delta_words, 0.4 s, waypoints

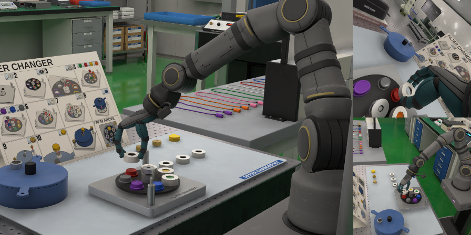R -89 440 1310, 0 100 0, -96 0 28, 31, tips 13 16 105, 20 60 106, 5 60 105. Base. Camera 537, 1 26 97, 100 -4 0

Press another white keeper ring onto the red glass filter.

R left 1 down 18 near 4 ccw 4 close 14t501508499i500496499m500496499 B500501500
